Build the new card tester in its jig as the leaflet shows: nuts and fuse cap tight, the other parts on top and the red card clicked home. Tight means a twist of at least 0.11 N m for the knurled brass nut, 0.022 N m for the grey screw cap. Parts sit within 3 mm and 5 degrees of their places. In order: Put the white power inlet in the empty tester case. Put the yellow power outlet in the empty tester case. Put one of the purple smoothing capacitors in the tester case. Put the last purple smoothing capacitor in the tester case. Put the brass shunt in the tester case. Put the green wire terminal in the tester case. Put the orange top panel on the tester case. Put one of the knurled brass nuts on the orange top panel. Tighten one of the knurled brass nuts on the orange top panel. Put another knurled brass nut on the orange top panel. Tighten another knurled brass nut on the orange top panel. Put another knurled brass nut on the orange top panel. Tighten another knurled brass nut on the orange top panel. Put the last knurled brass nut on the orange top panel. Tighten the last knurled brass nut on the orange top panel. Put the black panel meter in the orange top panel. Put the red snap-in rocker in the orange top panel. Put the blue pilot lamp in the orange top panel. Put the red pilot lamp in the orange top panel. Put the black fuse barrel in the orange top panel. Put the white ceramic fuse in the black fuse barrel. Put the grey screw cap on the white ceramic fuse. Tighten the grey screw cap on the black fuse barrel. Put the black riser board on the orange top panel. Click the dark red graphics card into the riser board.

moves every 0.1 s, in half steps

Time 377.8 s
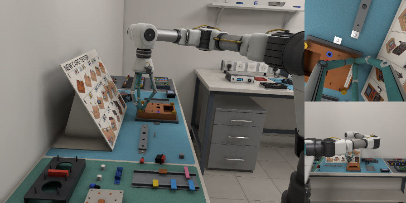C518 R492584494499600500402499520003t500492700i507503699m493504699e564515548

R503508499499642497500i501503501
R503508499498642499500e502498501
R503508499500642500500m500500501
R503508499500642500500i501504502
R503508499500642500500
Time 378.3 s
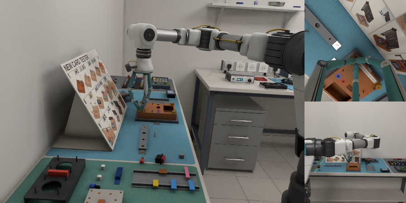C518 R492584494500600500476500597003t500492700i507502699m494505699e564514548

R503508499500642500500i501505502m499499502
R503508499501642498500
R503508499501642498500m498499502e500500500
R503508499500642500500i501505502e502498501
R503508499500642500500e504500502
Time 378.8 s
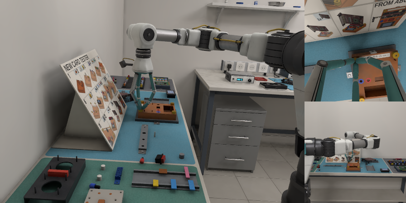C518 R492583494500600500571500571003t500492700i507504699m494505699e563514548

R504508500500642500500i502504502m497499501e504504502
R503510499500642500500e502504501
R503510499500642500500m496498501e502502501
R503508499500642500500e502502501
R503508499500642500500i502505502e502502501
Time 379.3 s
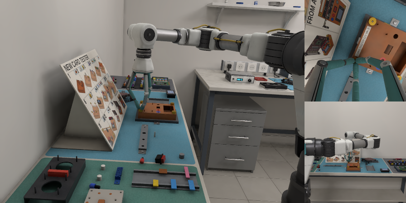C518 R492583494500600500597500476003t500492700i507503699m494505699e564514548

R503508499500642500500m496498501e502502501
R502508496500642500500i501507502m495498502e502502501
R502508496500642500500i501508502e502502501
R502508496500642500500i501509502m495496502e502502501
R500508500500642500500i499498499m493496502e502502501
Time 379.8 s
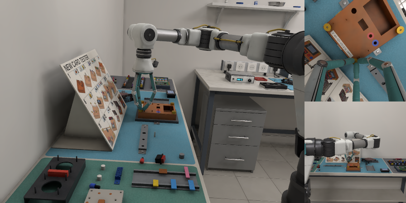C518 R493584494500600500530500404006t500491700i509509701m497506699e564514548

R502508501500642500500i499496498m491496502e502502501
R502508501500640500500i499495498m490496502
R504506502501622498500t500501500m489497503
R504506502501598498500
R504506500501562498500m490498503
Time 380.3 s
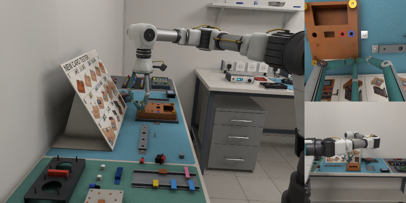C518 R492584494500600500441500419003t500491700i508504699m494503699e564514548

hold
Rm491500503
hold
Rm494502503
Rm495504503
R502506501t500495500i503502500m492507503
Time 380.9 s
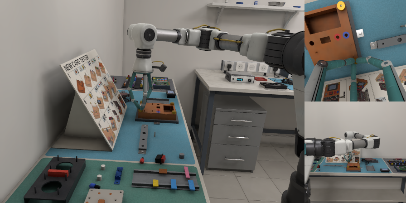C518 R492584494500600500431500427005t500492700i508504699m490500699e564514548

R502500501t500490500i508505500m486511503
R503496499500494500500m484513503
R501494498500474500500m484513503
R504494497500444500500m501502499
R504494497500412500500m507497498
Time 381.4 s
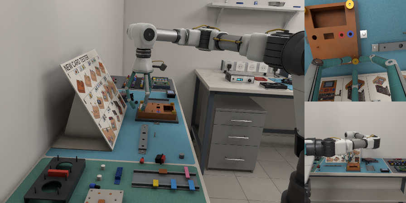C518 R492583494500600500447500415028t500482700i516509699m477513701e564514548

R504496497500388500500m508496498
R503496499500374500500e500496500
R503498499500368500500
R501498498500368500500
R502498496500368500500
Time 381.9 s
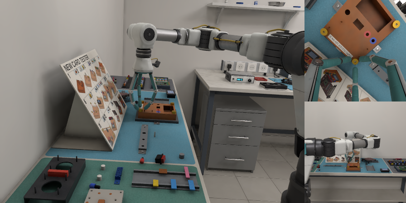C518 R492583494500600500536500407024t500482700i516509699m483510700e564514548

R502498496500368500500
R504498497500366500500
R503498499500366500500
R503496499500368500500e502498501
R503496499500368500500
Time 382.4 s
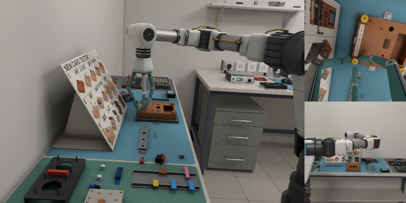C518 R492583494500600500595499468024t500482700i516509699m483510700e563515548

R504496497499374502500
R503498499499390502500
R503500499500416500500
R501508498500450500500
R502516496
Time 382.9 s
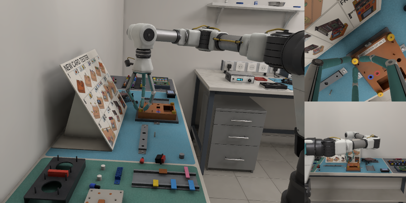C518 R492584494500600500591500542024t500482700i516509699m483510700e564515548

R502516496
R503510499
R503504499
hold
Rm501499500
hold
Ri500500501
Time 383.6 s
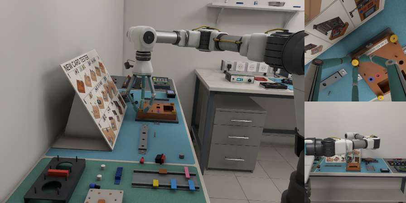C518 R492586494500600500590500543024t500482700i516509699m484509699e564515548

Rt500504500i498499501m503498501
R503498499t500505500i497498501m504498501
R501496498t500505500i496498500m504498500
Rt500501500i495497500m505497500
Ri495497500m505497500
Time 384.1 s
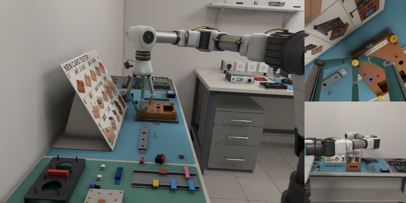C518 R492586494500600500590500543015t500485700i512507700m488507700e564515548

Ri495497500m501500500
R504498497500504500500t500510497i490495496m510494496
R504498497500512500500t500522491i477487488m524487488
R504498497500520500500t500531486i465480479m536479479
R503498499502526501500t500530486i464480479m537479479
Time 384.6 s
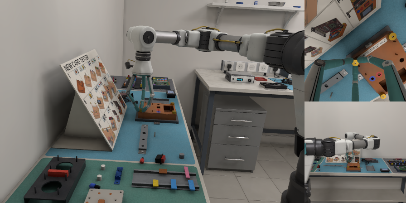C518 R492586494500600500593500536010t500489698i510505699m490506699e564515548

R503496499502528501500t500529488m536479480
R504496497500528500500t500528488
R504496497500524500500i464482481
R504496497500522500500m535477480
R503496499500518500500
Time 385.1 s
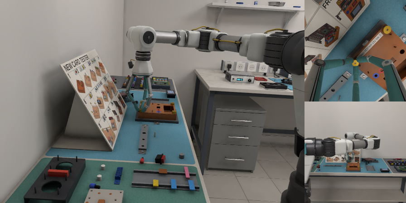C518 R492586494500600500598500518010t500489698i511503699m491508699e563515548

R504496497500518500500t500523491i468488485m529478484e502494501
R503496499500518500500t500519493i472491488m523480487
R504496497502518501500i472492488
R504496497502516501500i471492488m523479487
R504496497500514500500t500521492i468491486m526477485
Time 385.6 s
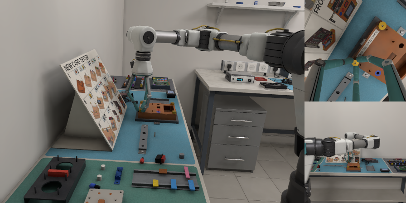C518 R492586494500600500600500506010t500489698i511503699m491508699e563515548

R503496499499514502500t500524490i464490483m529475482
R503496499499514502500t500527488i461488480m532472479
R504496497500512500500i460489480m532471479
Rt500527489i460490480
Ri459491480m531470479
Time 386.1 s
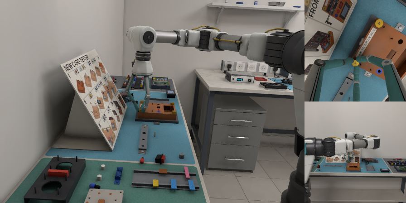C518 R492586494500600500600500498010t500489698i511502698m492509699e564515548

hold
Ri459492480m530469479
hold
Rt500526489i458493480m530468479
R504496497500504500500
R504496497500508500500i458494480m529467479
R504496497502510501500
R504496497502510501500
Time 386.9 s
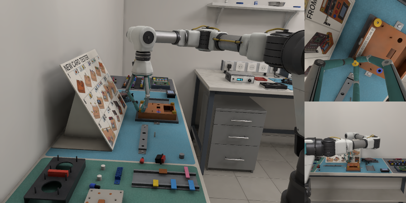C518 R492586494501600500600499494010t500489698i511502698m491509699e563515548

R504496497500510500500i457496480m529466478
R503496499500510500500
R503496499499510502500t501526489i457497480m528465478
R503496499499510502500
hold
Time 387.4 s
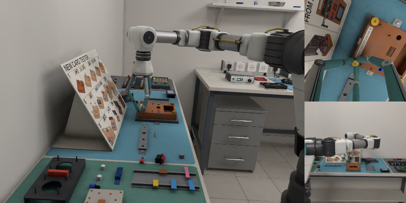C518 R492586494500600500599500488010t500489698i510503698m491509699e564515548

R504496497t501526490i457498480m528463478
hold
hold
hold
Rt501517494i471495488m523479487
Rt500504499i493500498m505494498
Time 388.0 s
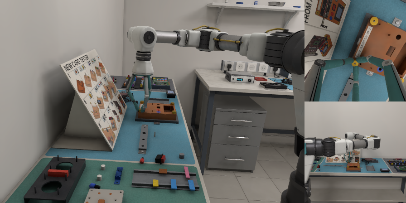C518 R492586494500600499599500487010t500489698i510503698m490508699e564515548

Rt500499500i500501500m499500500
Rt500499500i501501500m498500500
Rt500498500i501502500m498500500
Rt500498500i501502500m498500500
Rt500496500i502503500m496501500
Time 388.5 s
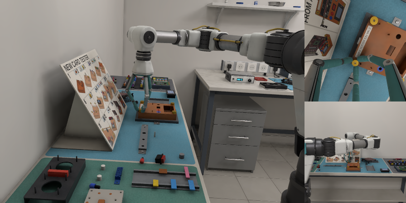C518 R493586494500600499599500486017t500485699i514505699m488509699e564515548

Rt500498500m497501500
Ri502502500
Rt500499500i502502500m498500500
Rt500498500i501503500
Ri501502500
hold
Rt500499501
R503494499
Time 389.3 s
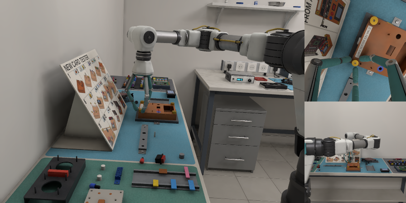C518 R492586494500600499599500486025t500481699i517509699m484510699e564515548

R503484499i500501500
R503474499
R501466498
R501468498
R502478496
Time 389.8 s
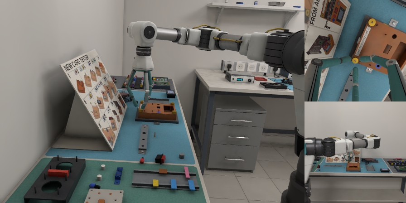C518 R492581494500600499599500486026t500481700i517510699m484510699e564514548

R504488497
hold
hold
hold
R504482505502502501500t500496500i504502500m496501500
R508470515502504501500t500491500i508505500m492504500
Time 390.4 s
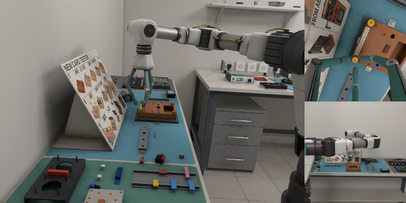C518 R493579495500600500599500486030t500478700i518511699m482511700e564514548

R515466535500510500500t500486500i513507500m487507500
R524474558500516500500t500484500i515508500m485509500
R533486585500522500500t500483500i515509500m485509500
R540494604500528500500t500486500i512507500m488507500
R548498620501532498500
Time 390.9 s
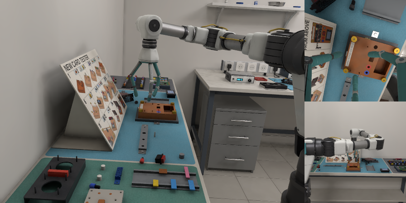C518 R497575508500600500597500474075t500456700i538522699m462522700e574514553

R551500628501534498500
R550498630501536498500e590510527
R550498630502536501500e585512524
R550498630502536501500e582514520
R551498631502534501500e576512515
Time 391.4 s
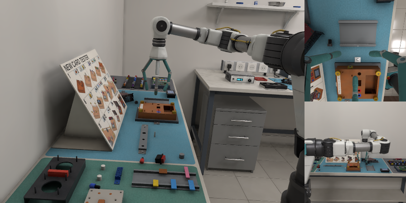C518 R508576539500600500585500448082t500452700i541524699m459524700e593516559

R551498631500534500500e567512510
R551500631500534500500
R550500630503536499500
R550498630503536499500
R550498625503534499500
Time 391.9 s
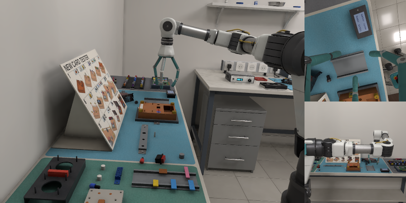C518 R518576564500600500571500429082t500452700i541524699m459524700e607517560

R549500623502532501500e529506501
R542502605502528501500
R534504586502524501500
R523514559502516501500
R515520535502510501500
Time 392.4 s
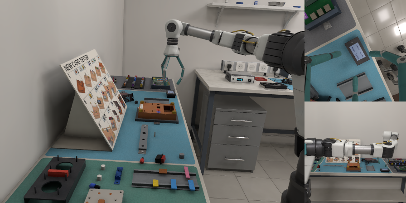C518 R526578587500600500554500416082t500452700i541524699m459524700e612518560

R510518516
hold
hold
hold
R502510496
R502522496
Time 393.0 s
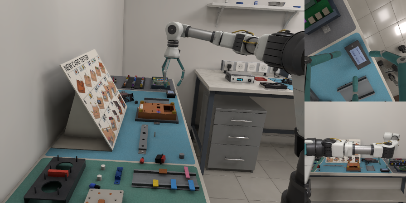C518 R527580589500600500553500415082t500452700i541524699m459524700e613518560

R502534496
R501538498
R502538496
R502534496500500500500
R504526497e496508500
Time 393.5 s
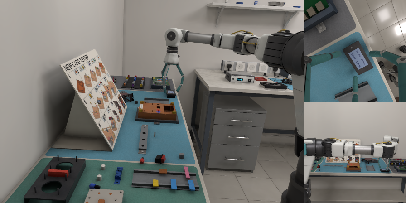C518 R527589588500600500553500415082t500452700i541524699m459524700e613518560

R503516499
hold
hold
R502498496
hold
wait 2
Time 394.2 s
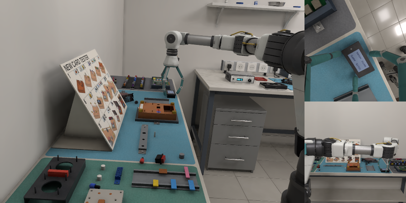C518 R527592589500600500553500415082t500452700i541524699m459524700e613519560

Rt500503500i498499500m502499500
Rt500508500i496497500m504497500
Rt500505500
Rt500505500i496497500m504497500
Rt500504500i496498500m505498500
Ri496498500m505498500
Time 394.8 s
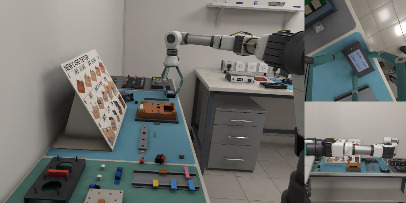C518 R527592589500600500553500415069t500460700i536520699m464520700e613519560

Rt500504499i496498499m504498499
Rt500507498i490494498m509495498
Rt500511497i484491497m514493497
Rm512494498
Rt500510498i482488496m512496498
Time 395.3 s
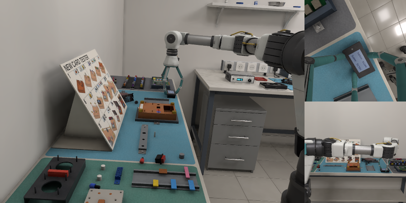C518 R527592589500600500553500415059t500465698i535521699m470515698e613519560

R501492498t500507500i487490498m508500499
R501488498t500504500i490492499m505503500
R504480497t500502500i492493499m503505500
R504474497t500501500i493494499m501504500
R504474497i493496499m501500500
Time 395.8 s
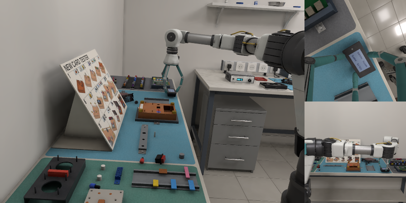C518 R527589589500600500553500415061t500465699i536521700m470517699e613519560

R502478496t500501500i494497499m500499500
Rt500501500m500501500
Rt500500501i495496499
hold
Rt500501500i496496500
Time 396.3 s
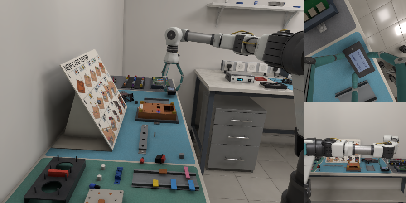C518 R527587588500600500553500415062t500464700i536521700m469516699e613518560

Rt500501499i496497500m500502500
R503494499i497497500
R503488499
R504478497t500502500i495496499m502501500
R503460495t500504499i491495498m505499499
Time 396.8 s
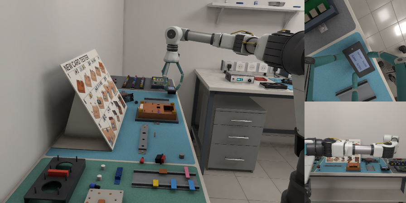C518 R527585588500600500553500415062t500464699i536521700m469517699e613518560

R502444488t500505499i490494498m507498499
R500436470t500504499m505499499e491500500
R498436452499500502500t500502500i493495499m503500500e496504500
R495448423499502502500t500501500i494495499m502501500e503506499
R494462400498502504500i495496499m501502500e504504500
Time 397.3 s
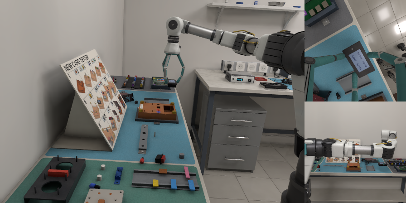C518 R526574580499600500553501415061t500465699i536521700m469516699e613518560

R493478379498502504500t500501500i496497499e504504500
R492488369m501502500e500504500
R492494365496502503500i494496499m503501500
R493498363495502504500t500503500i492495499m504500500
R493498363i491495499m505499499
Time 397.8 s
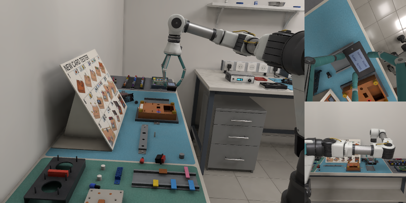C518 R523572552496600499552501414061t500465699i536521700m470517699e614518560

R493498363495502504500i492495499m504500499e479500501
R492496365t500502499i493496499m502501499e470500500
R492496365495502504500t500501499i494496499m501501500e464498499
R492498369i495496500m500502501e457498500
R493500375495502504500t500501500i494496499m502501500
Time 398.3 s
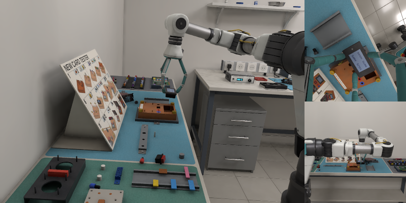C518 R521572523493600498551501414062t500465699i536521700m469517699e607518560

R495514393t500504500i491494499m506499499
R495530414i490494499m507498499
R498538443m505499499
R500536466499500502500t500502500i492495499m503500500
R503522486t500501500i494496499m501502500
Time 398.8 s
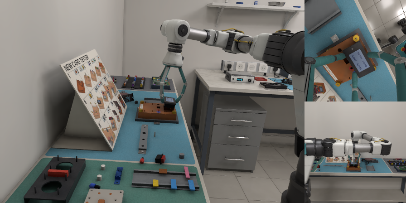C518 R520579508492600497550501413061t500465699i536521700m470516699e599517560

hold
Rt500501500i495497499m501502500
Rt499500500i496497499m501502500
Rm500502500
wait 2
R502500496497500501500m501501500
R502502496496500500500m502501500
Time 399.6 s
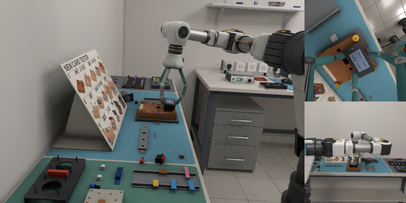C518 R520580508492600496550501413063t500464699i536521700m468517699e600517560

R503506499
R503504499
R503504499m501501500
hold
R504500500m500502500
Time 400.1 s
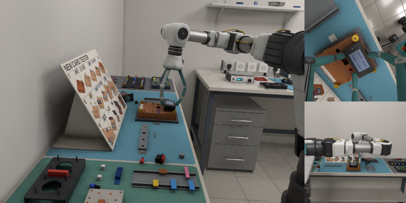C518 R520581508492600494550499413062t500464699i536521700m469517699e601517560

R504500500
hold
R501502498502498496500m502501500
R500502496503498495500t500501500i495497500m502500500
R500504496504500493500m503500500
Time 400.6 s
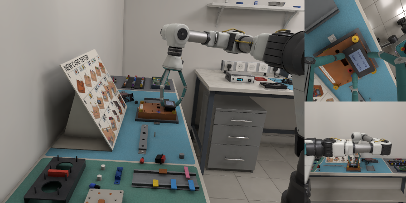C518 R520582508493600495551499414062t500464699i536521700m469517699e599517560

R499504497504500493500m502500500
R497504496504500493500i495497499m501501500
R497506496505500491500i496497499
R498506495504500493500m500502500
R500506496503500495500t500500499i496498499
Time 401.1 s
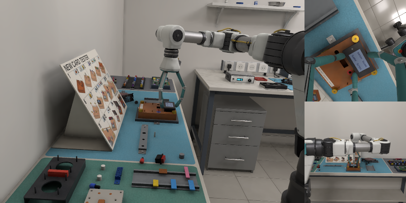C518 R519584508499600498550498414062t500464699i536521700m469517699e594516559

R500506496502500496500
R501506498
R501508498t500503500i493495499m505499499
R501504498503500499500t500508499i487492498m511496498
Rt500510499i483490497m514494497
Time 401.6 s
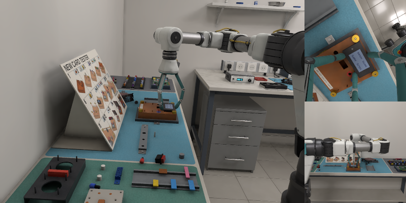C518 R519586508501600499550498414061t500465699i536521700m470516699e592516558

Rt500507499i486491497m510497498
R502498496500500500500t500503500i489493498m505500499
Rt500501500i491494499m502503500
Rt500501500i493495499m501504500
R503496499t499500500i494496499m501504500
Ri495497499m500503500
Ri498499500m501500500
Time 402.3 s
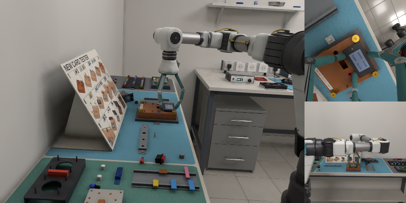C518 R519586508501600499550499414061t500465699i536521700m470516699e592516558

Ri501500500m500499500
Rt500499500i501500500m499500500
Rt500498500i501501500m498501500
Rt500497500i502501500m498502500
Rt500492500i504503500m494504500
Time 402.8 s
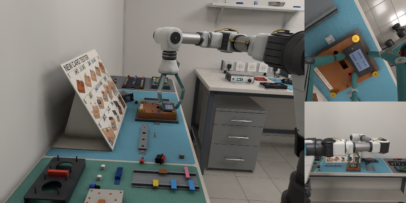C518 R519586508501600499551499414064t500463699i538522700m468516699e592516558

Rt500492500m493505500
Ri502501500m494505501
Ri499499500
Ri498498499
R502492496
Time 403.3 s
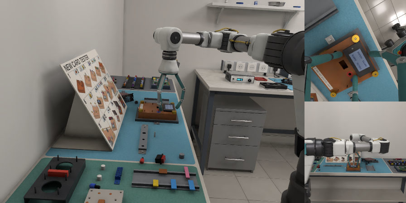C518 R519586508501600499550499414077t500456699i540523699m461522700e592516558

R502486496
R501480498
R503480499
R503484499
hold
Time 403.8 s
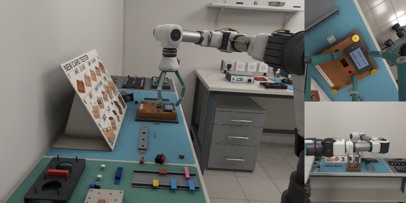C518 R519583508501600499550499414076t500456699i539523699m461522700e592516558

hold
hold
R506498497t500503501i498499501m503499500
R509498496t500508501i493496501m508496500
R517498493t500512500i490494500m511494500
R520496492501500503500t500513500i489494500m511494500
